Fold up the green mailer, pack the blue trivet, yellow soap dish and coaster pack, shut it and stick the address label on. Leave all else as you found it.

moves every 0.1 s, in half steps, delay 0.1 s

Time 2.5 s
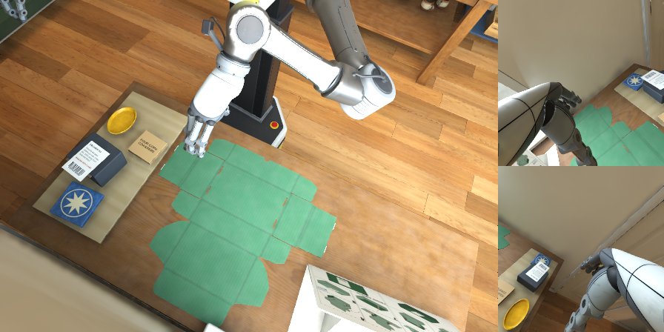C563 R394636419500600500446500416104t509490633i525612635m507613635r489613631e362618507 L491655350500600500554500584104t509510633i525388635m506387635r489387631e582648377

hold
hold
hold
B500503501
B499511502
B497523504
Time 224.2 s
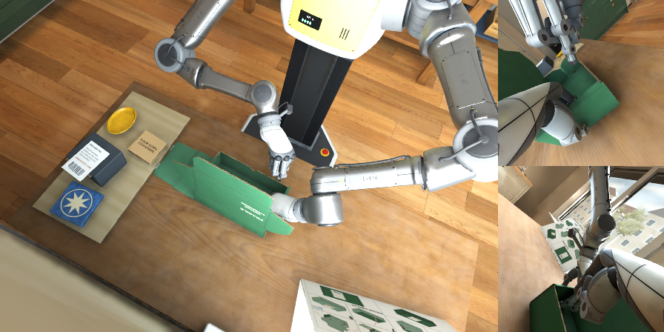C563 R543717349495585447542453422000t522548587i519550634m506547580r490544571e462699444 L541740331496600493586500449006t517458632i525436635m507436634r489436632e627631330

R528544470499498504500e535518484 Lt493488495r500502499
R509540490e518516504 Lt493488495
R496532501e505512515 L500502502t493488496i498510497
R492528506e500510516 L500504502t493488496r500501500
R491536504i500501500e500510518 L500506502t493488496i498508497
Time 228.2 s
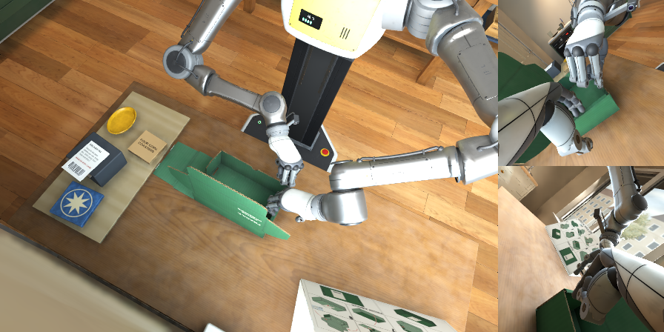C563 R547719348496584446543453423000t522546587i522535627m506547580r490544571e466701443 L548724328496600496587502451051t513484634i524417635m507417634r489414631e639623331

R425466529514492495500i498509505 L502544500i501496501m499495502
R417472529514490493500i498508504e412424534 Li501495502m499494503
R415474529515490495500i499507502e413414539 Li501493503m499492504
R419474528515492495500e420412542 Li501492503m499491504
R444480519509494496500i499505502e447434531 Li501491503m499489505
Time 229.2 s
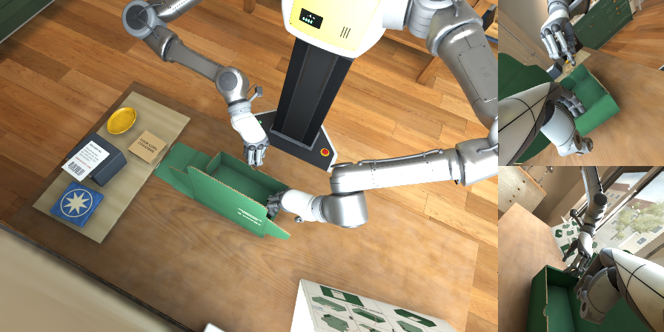C563 R523709359505591459548462421000t522547587i519550634m506547580r490544571e439676454 L547724328493600497587505451052t513484634i525415635m507417633r489414631e641626331

R496502499i500500501 Li501497500
R494502499i500499500 Li500506499m499486508
Ri500500501 Li499507499m499485508
Li499506499
hold
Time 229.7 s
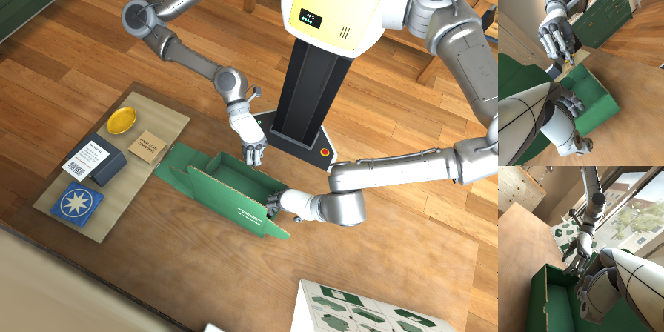C563 R522709359505591459548462421000t522548587i519551634m506547580r490544571e439675454 L547725328493600496587504451052t513484634i525413636m507419631r489414631e640626331

hold
R463502510506490499500 L506492499r500499500e482474498
R427506522512482501500 L501456504t500502500i500499500m499483508r500497500e485448501
R409504527514478501500 L474456523495500495500t499504500i500497500m499482504r500496500e465442500
R410500534516478500500 L451470542492500498500t500503500i500498500m500503498r500498500e441450498
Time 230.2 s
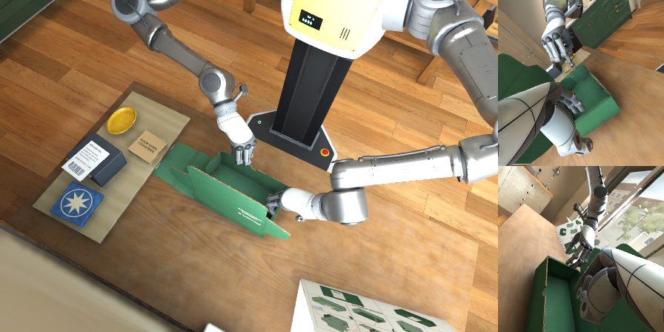C563 R510711361508594466557468424000t522548587i519552634m506547580r490544571e431661460 L545720329496600495587501451062t513486634i525412635m506402639r489411631e638618331

R410498534516478500500 L438486551491500502500t499505500i500495500m501505497r500496500e414446500
R412500530516480500500 L436496551491500504500t499506500i500494500m501504497r500494500e409454503
R420502526514482501500 L444498546t499508500i500492500m501496499r500491500e432484502
R429502522512484501500 L450500544495500503500r500494500e472530495
R436502519512484501500 L463500534e500550492
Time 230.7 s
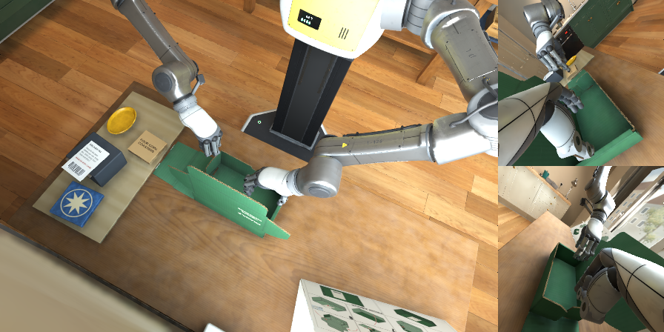C563 R489712370513597479570476432000t522548587i519552634m506547580r490544571e426626462 L529718341495599489587498451075t511495634i525403635m507403636r489402631e621611331

R436500518512486501500 L483500519497500505500i500499500e503536495
R432498519514486503500e541380423 L497500505499500504500e500514498
R446498518512488503500 Le498504500
hold
R495502505
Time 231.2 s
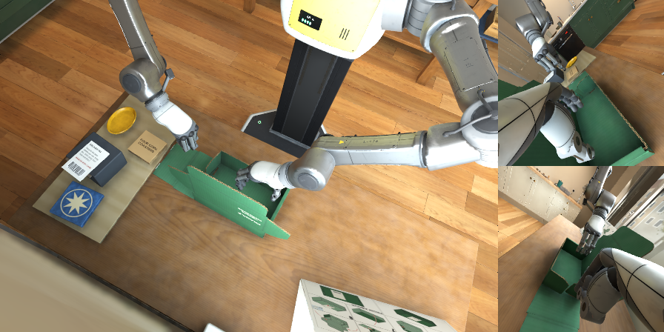C563 R475712374514598488577482438000t522548587i519552634m506547580r490544571e432602450 L527718343494599488587500452077t511496634i525403635m507402636r489402631e622615330

R501500502
hold
hold
hold
R505498503 L505500505
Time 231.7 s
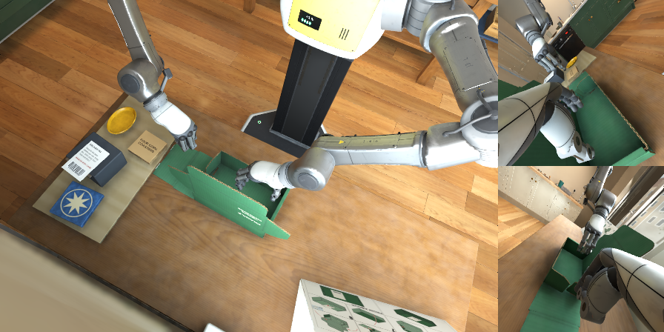C563 R475712374514598489577482438000t522548587i519552634m506547580r490544571e432602449 L527718343494599488587500452077t511496634i525403635m507402636r489402631e622615330

R507498504
hold
L503498503
R502498500
Ri500497499
Rt500501503i500502501
Rt498498521i498518504
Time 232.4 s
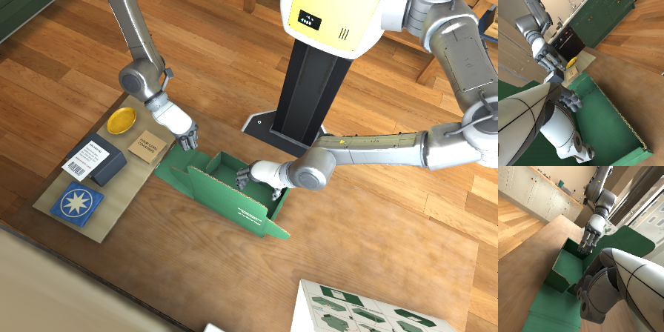C563 R476712374514598489577483438000t522548587i519551634m506547580r490544571e432602449 L527718343494599488587500452077t511496634i525403635m507402636r489402631e623616330

Rt493479542i497542504
Rt489454543i498553500
Rt489449526i499543496
hold
Rt497482498
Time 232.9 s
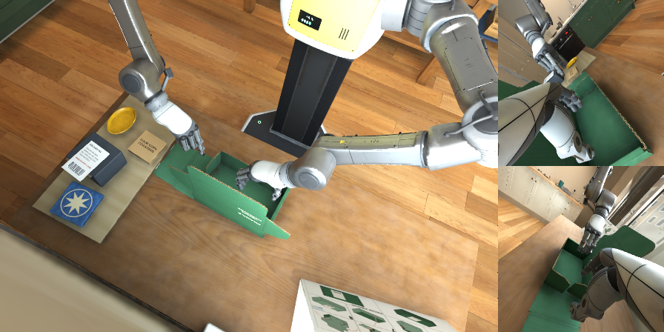C563 R476712374514598489577483438051t512509635i516605636m506547580r490544571e432602449 L527718343494599488587500452077t511496634i525403635m507402636r489402631e623616330

Rt499492498
Rt499497499i500502499
R497508503500496500500t500504500i500498500 L502528500
R493522504501490502500t501506501i500497500e503516478 L502570499500502500500
R488534505501488502500t501508500i500496499e502526476 L503600497
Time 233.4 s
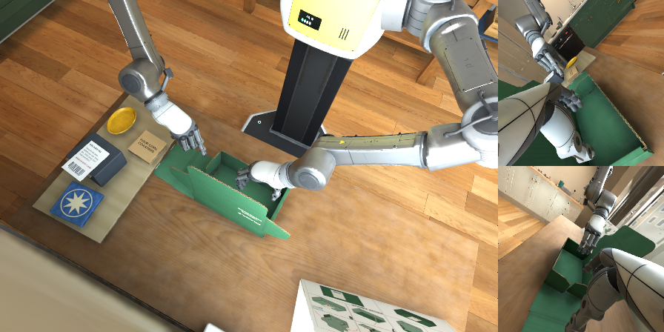C563 R475713375514598489578483440066t509494634i516604637m506547580r490544571e432603448 L527722343494599488587500451077t511496634i525403635m507402636r489402631e621621330

R486538505501486502500t501509500i500496499e499534479 L501602494500504502500
R486536507501486502500t502510500e498536481 L501588496
R487536509501486502500t502510497i500495499e501532478 L502566500
R488536507501486502500t502510493i500492496e501536480 L516540502498498500500
R490536506502488500500t503510490i500490493e500540484 L537522499498496500500
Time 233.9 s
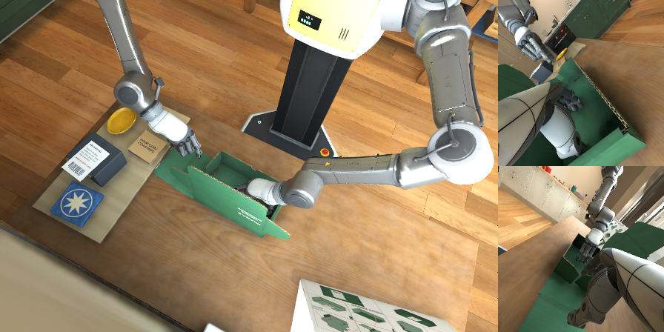C563 R471723376513599493585485450047t512509633i516596636m506547580r490544571e432611444 L527743342492599489586501449077t511496634i524403635m507402636r489402631e620637330

R491538504502490500500t502510491i500490490e499542487 L549520500499494498500
R496538501t501504495i500491491e498544493 L556520499499494496500
R498540500500498502500t501502498i500496495e493552502 L560522498500494498500t500502500i502506501
R502538500i500496498e496550501 L561522496500492498500t500503499i502508501m500501499
R502528500t500501500i500497500e498540501 L548522497t499504499
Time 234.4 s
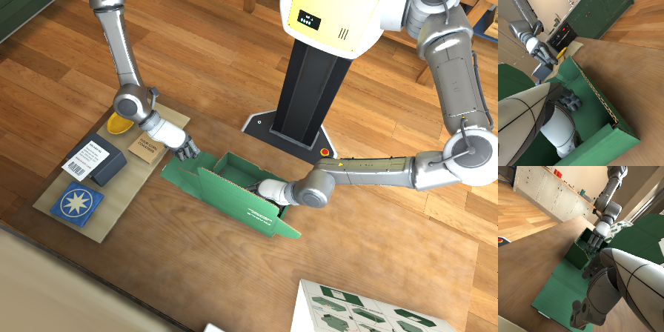C563 R469734377512599494588486455030t514518623i516582624m506547580r490544571e431623444 L537743342492599487588501453078t511494634i524397635m507401636r489402631e634641331

R504514501500500500500t500502500 L531522499i502509501
Rt500503500i500498500 Li502510501
R502498499t500500501i500498499 Lt499504500i502511502
Rt500502500i501496499m500500498r500500498 Lm500500501
Rt500500499i500501500m500499500r499500500 Li502512502
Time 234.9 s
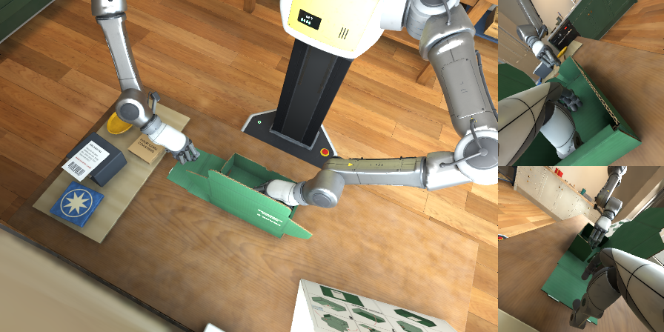C563 R469737377512599494589486456027t515520623i517578623m506547580r490544571e430625444 L540743341492599488589501455078t511495634i524398635m507402635r489402631e637642331

Rt500499499i500501500m500500501r500500501
R502496499t500502499i500499500m500499500r499500500 Lt499505499i502513501
Ri500501500m500500501r500500501 Li502514501
Ri500501500 Lt500498500i501505501m500501500
R502498499t500501500 Lt500496500i501503500
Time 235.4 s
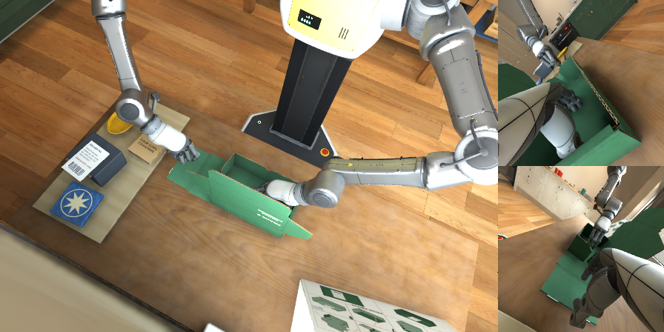C563 R469737377512599494588486456024t515522622i517578623m506547580r489544571e430625444 L540743341492599488589502455078t511495634i524399635m507402636r489402631e637642331

Lt500496500
R502504500 Lt500495500i500505500m500501499
R494522507e496530507 Lt500497500
R488540514 Lt500498500i501505501
R491542510 Lt500499500m500499500
